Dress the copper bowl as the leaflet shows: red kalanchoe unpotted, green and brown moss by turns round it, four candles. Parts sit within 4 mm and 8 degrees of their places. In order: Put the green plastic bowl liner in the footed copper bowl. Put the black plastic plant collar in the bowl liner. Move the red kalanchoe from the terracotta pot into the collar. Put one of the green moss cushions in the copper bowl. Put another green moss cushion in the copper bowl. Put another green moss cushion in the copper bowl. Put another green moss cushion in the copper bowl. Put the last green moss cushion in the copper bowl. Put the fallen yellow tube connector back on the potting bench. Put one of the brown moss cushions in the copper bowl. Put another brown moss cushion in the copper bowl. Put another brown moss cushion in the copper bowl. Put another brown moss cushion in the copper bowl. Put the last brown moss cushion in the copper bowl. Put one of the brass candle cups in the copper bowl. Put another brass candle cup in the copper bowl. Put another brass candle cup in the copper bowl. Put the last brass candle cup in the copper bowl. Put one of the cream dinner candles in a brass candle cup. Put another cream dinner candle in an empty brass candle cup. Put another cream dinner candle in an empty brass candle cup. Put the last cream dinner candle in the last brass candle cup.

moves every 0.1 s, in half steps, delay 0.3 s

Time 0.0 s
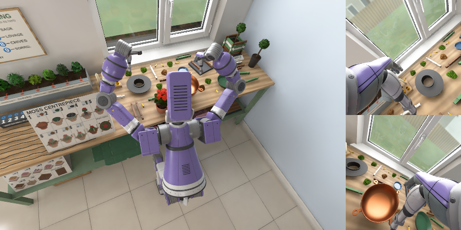C557 R562698468500600500476500597096t515488623i521606624m504606625r487607622e621702437 L452699466500600500524500403096t515512623i521394624m504394625r487393622e429705399

hold
R500496498 L500496500
R500484498e500486496 L500484498e505498513
R500468496e501470494 L500468496e509490521
R500458498502500500500e499460494 L500458496e512478518
R500450498e495458495 L500450498e516468514
R500450500e492456497 L500450500e515460508
R500456500e495458495 L502456502e510460501
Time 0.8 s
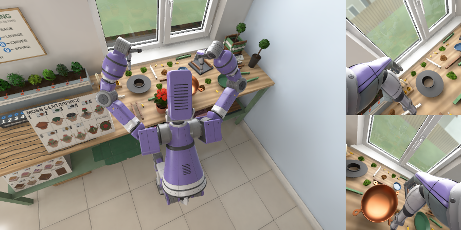C557 R563693468500600500476500597096t515488623i521606624m504606625r487607622e621699436 L452694465500600500524500403096t515512623i521394624m504394625r487393622e431704401

R500458500e497460496 L500458500502500500500e506460499
R500460500e497462496 L500460500e506462499
R500464502e498464496 L500464500e506464499
R500464502e498464498 L500464502e506464499
R500464500e498464498 L500462502e504462498
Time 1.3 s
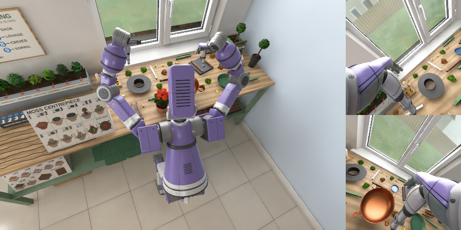C557 R563680467500600501476499597096t515488623i521606624m504606625r487607622e619687435 L452681465500600501524501403096t515512623i521394624m504394625r487393622e434694403

R500460500e497460496 L500460500e506458499
R500460502e497462496 L500460500e508460499
R500464502e496466498 L500466502e506464501
R500468502e498466498 L500468502e504466500
R500474502e502470498 L500476502e500472500
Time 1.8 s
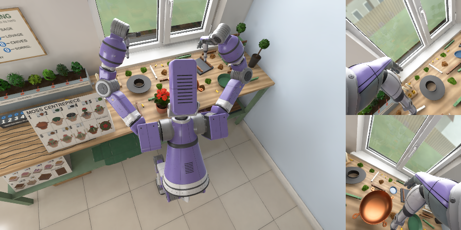C557 R563670468500600501476499597096t515488623i521606624m504606625r487607622e619677434 L452671465500600501524501403096t515512623i521394624m504394625r487393622e436683402

R500488502498500500500e504482500 L500488502498500500500e498484500
R500498502
R500502502 L500502502
hold
hold
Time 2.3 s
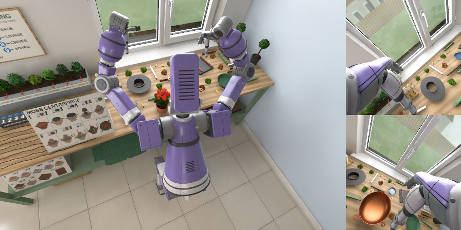C557 R562663468500600500476500597096t515488623i521606624m504606625r487607622e619669433 L452665465500600500524500403096t515512623i521394624m504394625r487393622e436676402

hold
R498500500
R494502499500498504500
R486506500497496508500
R476510499492496513500e502504500
R466512496490494519500e504506500
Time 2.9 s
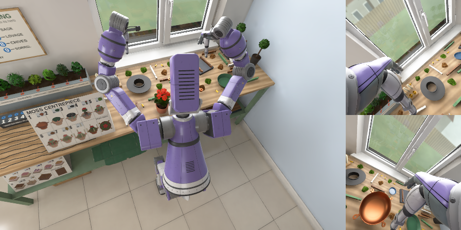C557 R562664468500600500476500597096t515488623i521606624m504606625r487607622e619669433 L452665466500600500524500403096t515512623i521394624m504394625r487393622e436676402

R459514493485494524500e504508502
R449514490480494530500e505514505
R441514487475494537500e505516507
R436512482469494543500e509518505
R432506476462496548500e509520505
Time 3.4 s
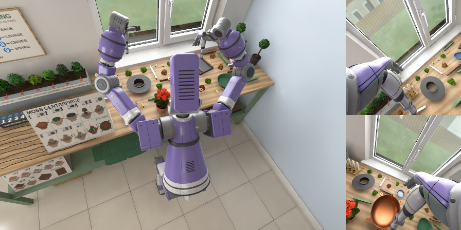C557 R554667467486599491471504596096t515488623i521606624m504606625r487607622e619671434 L452665466500600500524500403096t515512623i521394624m504394625r487393622e436676402

R431498471456498551500e509524507
R433486470447500556500e511524505
R437472472434504560500e511526505
R446458481424508561500e511528505
R454444494416512562500e511528505
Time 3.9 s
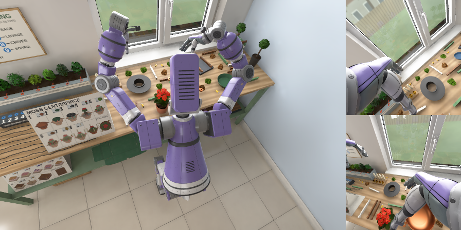C557 R535668460451578462462521590096t515488623i521606624m504606625r487607622e621676436 L452665466500600500524500403096t515512623i521394624m504394625r487393622e436676402

R466434514406516563500e514530504
R483428538394518564500e516532502
R500428563384520560500e516530500
R518432581376520557500e521528494
R536440585368518555500e524518489
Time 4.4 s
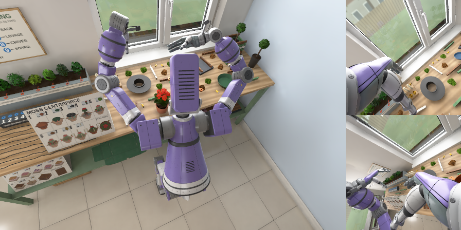C557 R520653456422501438448554566096t515488623i521606624m504606625r487607622e624683437 L452665466500600500524500403096t515512623i521394624m504394625r487393622e436676402

R547448578365512552500e531506478
R551460559369502549500e532490470
R555474547369496549500
R552494537375492547500
R549512528379490550500
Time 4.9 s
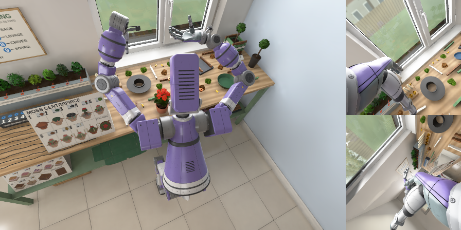C557 R527632478439421506421561501096t515488623i521606624m504606625r487607622e629688435 L452665466500600500524500403096t515512623i521394624m504394625r487393622e436676402

R546530522381490552500
R544546517379490554500
R549562514378496558500e529496463
R561578513378506560500e531504461
R576588517389520553500e529510463
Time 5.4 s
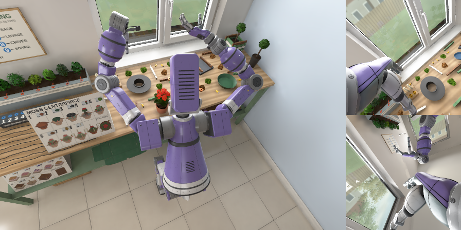C557 R542633491467459585410488459096t515488623i521606624m504606625r487607622e638686426 L452665466500600500524500403096t515512623i521394624m504394625r487393622e436676402

R590590521407532537500
R599588518423536523500
R601588510432536512500
R597586496439534505500
R589584481441530503500
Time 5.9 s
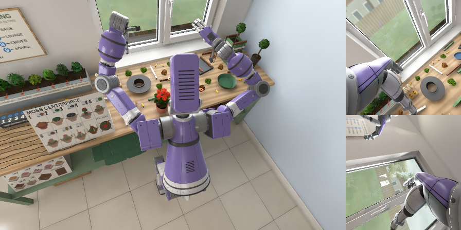C557 R561658496478543587433428519096t515488623i521606624m504606625r487607622e646688416 L452665466500600500524500403096t515512623i521394624m504394625r487393622e436676402

R578580469443524501500
R567572462448520500500
R558564455452516500500
R550554452456512499500
R542548451460508497500
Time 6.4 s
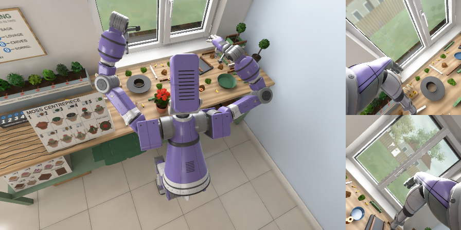C557 R586683492494585553452451573096t515488623i521606624m504606625r487607622e651694410 L452665466500600500524500403096t515512623i521394624m504394625r487393622e436676402

R536540454466506498500
R529530459470506498500
R524524465474504499500
R518518472480502500500
R513512479486502498500
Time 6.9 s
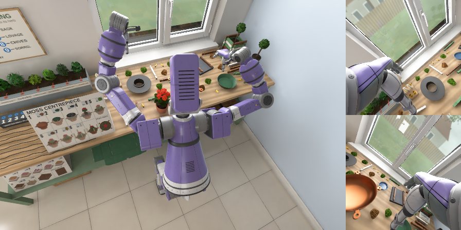C557 R600698478499599517460484590096t515488623i521606624m504606625r487607622e653698406 L452665466500600500524500403096t515512623i521394624m504394625r487393622e436676402

R508508487492500499500
R503504492496500500500
hold
hold
hold
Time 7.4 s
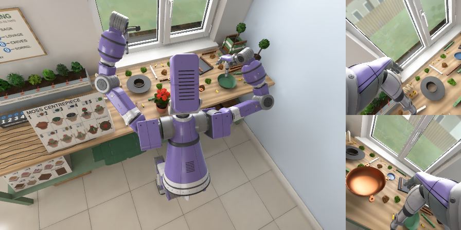C557 R604703470500600501462499592096t515488623i521606624m504606625r487607622e654699404 L452665466500600500524500403096t515512623i521394624m504394625r487393622e436676402

hold
Ri501500500r500489501
Ri502500500m501500500r500458494
Ri502500500m502500500r502436467
Rm502500500r503448447
Ri501500500
Rr501497476
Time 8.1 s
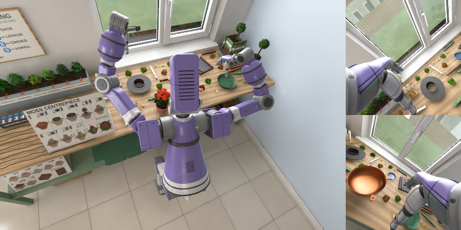C557 R604703470500600500462500592096t515488623i522605624m504606625r487591622e654699404 L452665466500600500524500403096t515512623i521394624m504394625r487393622e436676402

Rr500500492
Ri500498501m500499500r500501496
R492504517504500500500t500506501i500491501m500494500 L490512487
R477512542510502501500t500511501i500486501m500488500 L474532465500504502500e454524464
R462524560514504504500t500511501i500488500m500488500e491502523 L462550449500506500500e432530433
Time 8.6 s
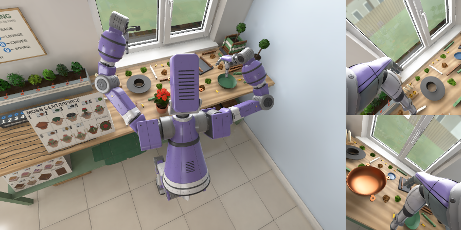C557 R604703470500600500462500592096t515488623i524605624m506606625r490540568e654699404 L452665466500600500524500403096t515512623i521394624m504394625r487393622e436676402

R453536569517504506500t500513500i500490499m500488500e491510527 L453560438500506500500e426530410
R455552573517504510500t500513500i500489500m500488500 L450566431500508500500e429540401
R459560570516502514500t500513500i500488500m500488500 L452566430500508498500
R470570561516506518500t500513500i500487500m500488500 L452566432498508498500
R481580556514510520500t500511500i500490500m500488500 L452564432498508498500
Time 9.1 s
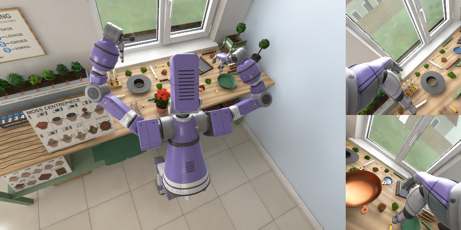C557 R597708482497600509464491593076t515500624i523590625m506593625r490540566e652700409 L445675456499600500521500402096t515512623i521394624m504394625r487393622e424682389

R500586546513512522500t500509500i500495500m500495500 L452564432498508500500
R522588535513516522500t500502500i500497500m500495500 L452564432498508500500
R542584521512520518500t500502500m500497500 L459554441500506500500
R559582511510522513500t500502500i500498500 L468544452500504500500
R570570501509522509500t501511498i500494499m500494498r500500498 L479528471
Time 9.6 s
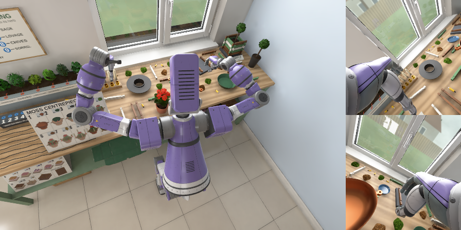C557 R590727499483596522473474593040t515519624i523573625m506575625r490540566e652705410 L432693437499600500513500401096t515512623i521394624m504394625r487393622e411696364

R582564492508522503500t500502500i500499500m500498500r500499500 L491512489
R585554484508522499500t500499500i500502500m500501500r500500501
R589546479509522495500r500500501
R590534475507520493500e511510445 L500500500500502500500e498500502
R588528470505518489500
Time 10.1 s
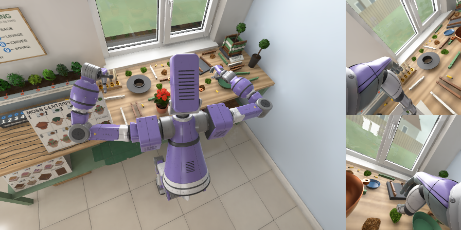C557 R606747502478591535495463593027t516526623i524568625m506569624r490540565e657709398 L424703426499600500510500400096t515512623i521394624m504394625r487393622e410702347

R591520467506516485500
R591514461506514483500
R581508466506512485500
R562506473504510486500
R538502483501506490500
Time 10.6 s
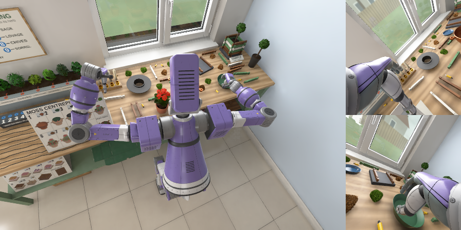C557 R631757495493590544508457590035t515522624i524572625m506572625r490540566e660711383 L424703426499600500509500400096t515512623i521394624m504394625r487393622e410702347

R517500492
hold
hold
R500506502
R499528512
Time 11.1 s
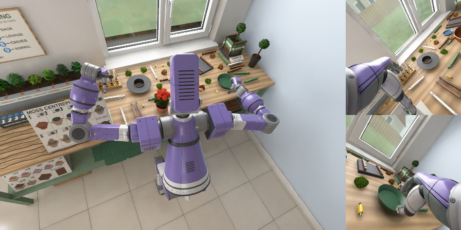C557 R645758489505588547510453588035t515522624i524572625m506572625r490540566e660711374 L424703426500600500509500400096t515512623i521394624m504394625r487393622e410702347

R499554524
R500572532500502500500
R502580534
R502570532
R501550524
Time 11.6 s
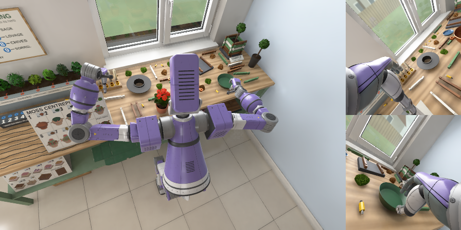C557 R645764491505588546510453588035t515522624i524572625m506572625r490540566e660713378 L424703426499600500509500400096t515512623i521394624m504394625r487393622e410702347

R501526512
hold
R500500500
hold
Rt500503500i500498500m500498500
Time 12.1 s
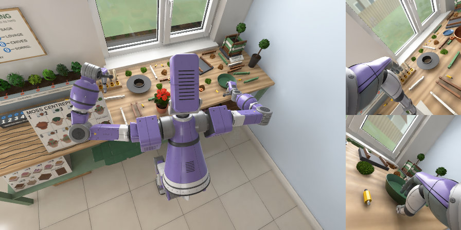C557 R646779498506588546511453588035t515522624i524572625m506572625r490540566e658715390 L425703426499600500509500400096t515512623i521394624m504394625r487393622e410702347

Rt500505500i500496500m500496500
Ri500496500m500496500
Rt500504500i500496500m500496500
Rt500503500i500496500m500496500
Rt500503500i500496500m500496500
Rt500503500i500496500m500496500
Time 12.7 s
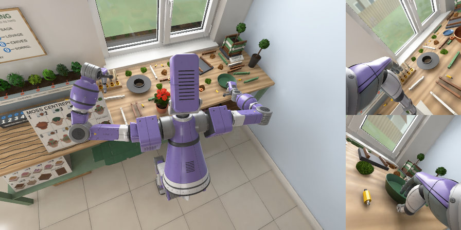C557 R646779498506588546511453588028t515526624i524569625m506569625r490540566e658715390 L425703426499600500509500400096t515512623i521394624m504394625r487393622e410702347

Rt500503500i500496500m500496500
Rt500503500i500496500m500496500
Rt499503500i500496500m500496500
Rt499504500i500495500m500496500
Rt500504500i500495500m500496500
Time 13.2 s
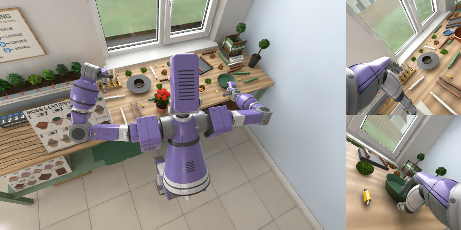C557 R646779498506588546511453588018t516530624i524563625m506563625r490540566e658715390 L425703426499600500509500400096t515512623i521394624m504394625r487393622e410702347

Rt500504500i500495500m500495500
Rt500504500i500495500m500495500
Rt500504500i500501500m500495500
Rt500504500i500502500m500495500
Rt500501500i500499500m501500500
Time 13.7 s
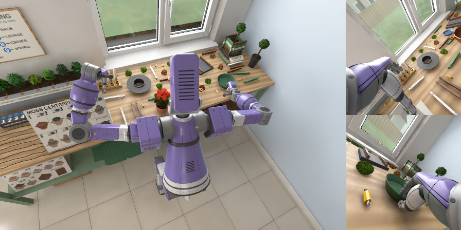C557 R646779498506588546511453588006t515536624i524556626m506557625r490540566e658715390 L425703426499600500509500400096t515512623i521394624m504394625r487393622e410702347

Rt501507498i499494499m500497498r500500499
R500502500t502514494i498490497m499493496r500500497
Rt502519492i498489496m499490495
Ri498491496m499491495r500500497
R500494500502500500500i498490496m499491495r500500497
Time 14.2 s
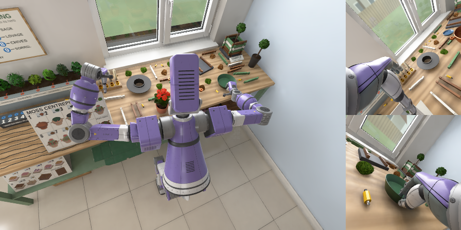C557 R646779498506588546511453588001t515538625i524554626m507554626r490540566e658715390 L424703426499600500509500400096t515512623i521394624m504394625r487393622e410702347

R500466498506500499500m499491495e504492486
R498434500508498499500t502518493r500500497
R490416503510494499500r500500497
R476410511510490499500
R459416521506484499500r500501498
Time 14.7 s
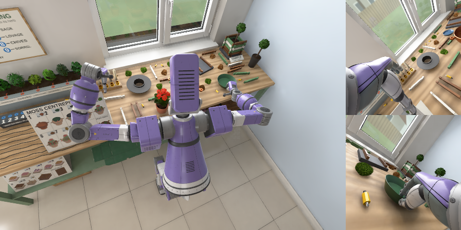C557 R646776499506587548510451587000t515540624i524553625m505552625r490540561e659715389 L425703426499600500509500400096t515512623i521394624m504394625r487393622e410702347

R444422529502476500500
R435432534500472500500
R434436532500472500500r500501499
R430444526500468500500
R434458514500466500500
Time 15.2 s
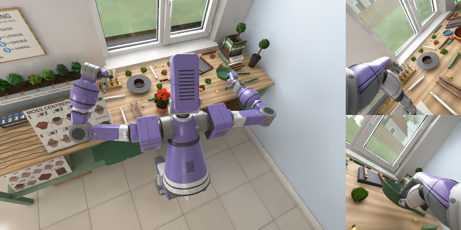C557 R637754503500584554499446584000t515540624i524553625m505553625r490541558e659710387 L425703426499600500509500400096t515512623i521394624m504394625r487393622e410702347

R437476502500466500500m500490495r500501499
R438488493500464500500
R439496487500464500500
R440498483498462500500
R440500483498462500500
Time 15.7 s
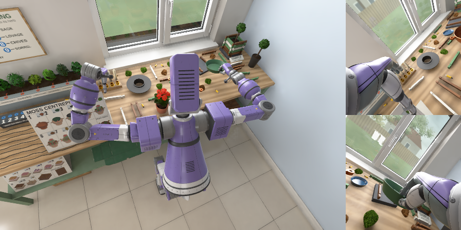C557 R618741508484585551474447581000t515540624i524553625m506553625r490542557e658707394 L424703426499600500509500400096t515512623i521394624m504394625r487393622e410702347

R436498482500462500500
R436500482500462500500
R440498483500462500500
R439498485498462500500
R439500485498464500500
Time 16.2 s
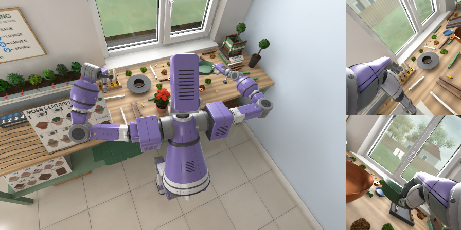C557 R601741503469585542448448568000t515540624i524553625m507553625r490543556e657708399 L425703426499600500509500400096t515512623i521394624m504394625r487393622e410702347

R440500481500464500500
R441500473500462500500
R448500461498464500500
R454500450498464498500
R459500437500462498500
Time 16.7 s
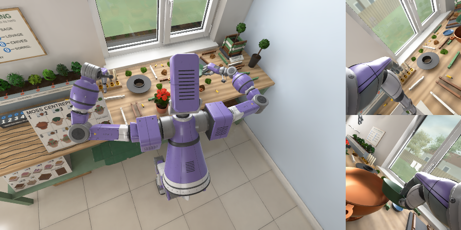C557 R584741498457586528428449546000t515540624i524553625m507553625r490543556e653710408 L425703426499600500509500400096t515512623i521394624m504394625r487393622e410702347

R464500429500464500500
R473500436498470500500
R480500451498478500500e502494500
R489500474498488500500e502492498
R497498492500496500500
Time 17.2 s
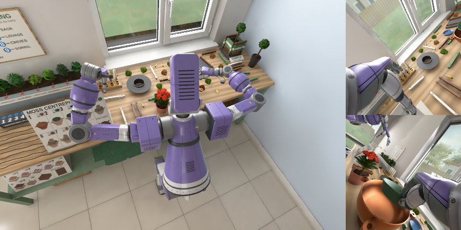C557 R572741482451586512416450519000t515540624i524553625m507553625r490543556e652711411 L424703426499600500509500400096t515512623i521394624m504394625r487393622e410702347

hold
hold
R500526518497500494500
R502550534496500485500
R500552532496500481500t501517493m499489493 L500500502
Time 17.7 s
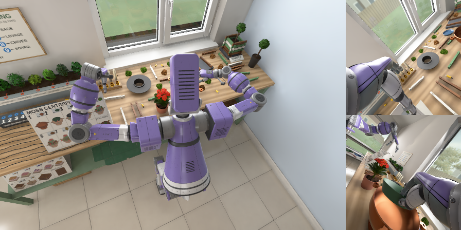C557 R569740475451587506414450510000t515540624i524553625m507553625r490543556e652710411 L424703426499600500509500400096t515512623i521394624m504394625r487393622e410702347

R498536518498500482500
R497526508500500482500
R496522503500500482500
R496520502498500482500
R496518500498500484500
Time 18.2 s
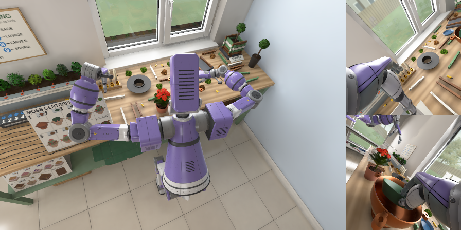C557 R569750481461592503408461511000t516540624i524553625m508553625r490543556e648712417 L425703426499600500509500400096t515512623i521394624m504394625r487393622e410702347

R496514500498500486500
R496512500499500488500
R498512502499500488500
R498510502499500488500
R498510500499500488500
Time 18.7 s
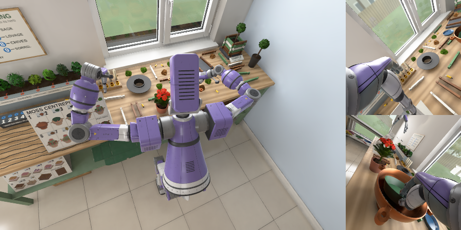C557 R569756481476597502403476511000t516540624i524553625m508552625r490543556e646712421 L425703426499600500509500400096t515512623i521394624m504394625r487393622e410702347

R498510500499500488500
R498510500497500488500
R496510500497500488500t502519493i498492497m497491496
R498508500
hold
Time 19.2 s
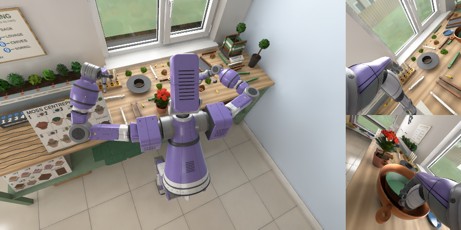C557 R569759481487599502401487511000t516539624i524552625m508552624r490543556e644711423 L425703426499600500509500400096t515512623i521394624m504394625r487393622e410702347

hold
hold
R498508504499500490500t502515494i498495498m500494497
R497516506498500482500t502513495i499496498m500495497
R496516503498500484500t501511496i499497499m500496498e488490515
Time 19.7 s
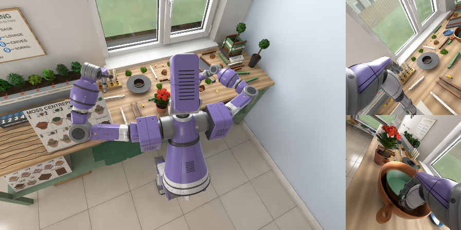C557 R568761481493600501401493511000t515539624i524552625m506551624r490543556e643711425 L425703426499600500509500400096t515512623i521394624m504394625r487393622e410702347

R498512502499502488500t501510497i500498499m500497498
R498508502501500492500t501509497m500497499
R500508500499500494500i500499500
R500508500499500494500t501509497m500497499
R500506500499500494500t501508498r500500501
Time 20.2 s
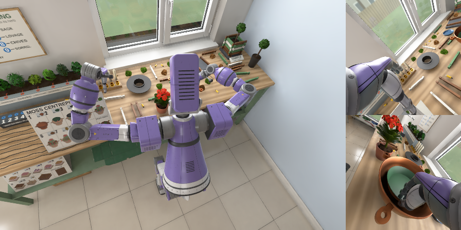C557 R568764482504600500401505512000t515537625i524552625m506552624r490543556e640710428 L425703426499600500509500400096t515512623i521394624m504394625r487393622e410702347

R498506500499500494500
R498508500499500494500m499497499
Rr500499501
hold
Ri499500500m500498499r500499501
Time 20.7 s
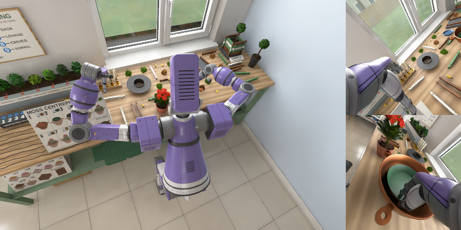C557 R568766482509600499401509511003t516535625i524552626m507552625r490543557e639710430 L425703426499600500509500400096t515512623i521394624m504394625r487393622e410702347

hold
Rt500507498
Rt500502500i500499500m500499500
Rt500499500i501500500m499500500
Rt500498500i501501500m500501500
Rt500498500i500502500m500502500
Rt500498500i500503500m500503500
Rt500495499i500507499m500507500r500500501
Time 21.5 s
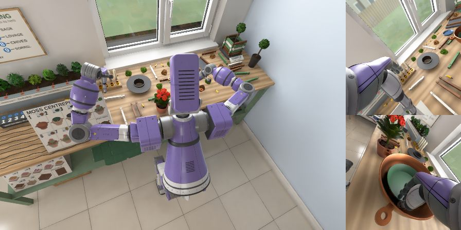C557 R568766482510599498401510511005t515533626i524553626m506553625r490542558e638710430 L425703426499600500509500400096t515512623i521394624m504394625r487393622e410702347

Rt500497499r500499504
Rt500500499i500505500r500499505
Rt500503499r500499505
Rt500503500r500499504
hold
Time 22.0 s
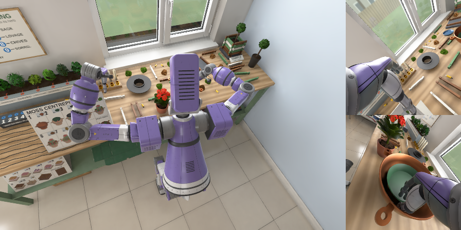C557 R568766482510599498401511511016t515529625i524560625m506560625r490541560e638710430 L425703426499600500509500400096t515512623i521394624m504394625r487393622e410702347

Rr500500502
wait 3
R500498500
R500486500
R500472500
R500460500
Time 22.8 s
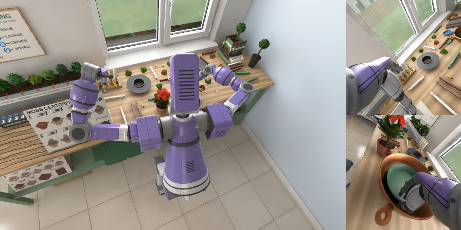C557 R568766482510599498401511511015t515531625i524561626m506561625r490540566e638710430 L425703426499600500509500400096t515512623i521394624m504394625r487393622e410702347

R500452500
R500448500
R500450500
R500468500
hold
